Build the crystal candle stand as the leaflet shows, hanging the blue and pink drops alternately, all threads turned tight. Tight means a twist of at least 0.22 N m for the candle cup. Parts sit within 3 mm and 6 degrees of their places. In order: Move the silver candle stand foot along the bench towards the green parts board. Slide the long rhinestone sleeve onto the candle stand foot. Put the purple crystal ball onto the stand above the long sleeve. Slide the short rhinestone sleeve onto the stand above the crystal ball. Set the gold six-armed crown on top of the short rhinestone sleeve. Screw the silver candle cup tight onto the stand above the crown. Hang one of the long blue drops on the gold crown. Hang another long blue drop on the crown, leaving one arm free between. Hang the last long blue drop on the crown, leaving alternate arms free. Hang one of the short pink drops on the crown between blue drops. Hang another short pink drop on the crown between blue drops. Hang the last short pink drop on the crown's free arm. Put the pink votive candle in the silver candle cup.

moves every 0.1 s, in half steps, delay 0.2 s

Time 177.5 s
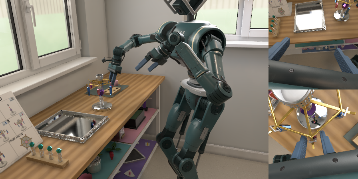C520 R454630643472595484451500587032e499571720 L508581542431569522552528581110e587595493

R515446515500502500500
R515450525500506500500
R513462549500512500500
R512472576500516502500
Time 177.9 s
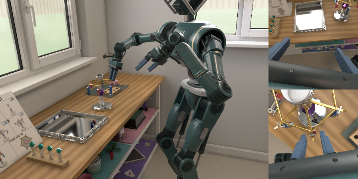C520 R456623644472595484451500587032e501568722 L508581542431569522552528581110e587595493

R511484592500520500500
R509492600500522500528
R507500603500524500500
R504504605502524500500
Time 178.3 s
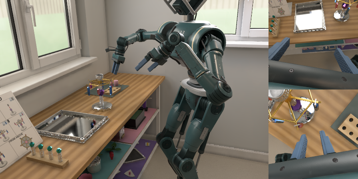C520 R459615660469594487462500593032e512562732 L508581542431569522552528581110e587595493

R502510604502524500500
R500516604500524500500
R498520604500524500500
R499524602500524502500e551480512
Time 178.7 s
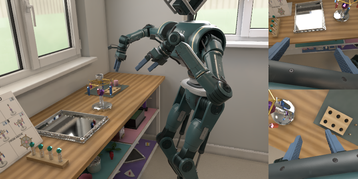C520 R461616682467594493479500598060e528555741 L508581542431569522552527581110e587595493

R497530599500524502500
R496534597500526500500
R494540597500526500500
R492542596502526502500
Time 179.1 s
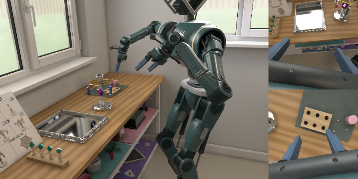C520 R461621705465594499498501600060e540550744 L508581542431569522552527581110e587595493

R491548590502524500500
R489556588500526500500
R487562581500526502500
R488564571500524500500
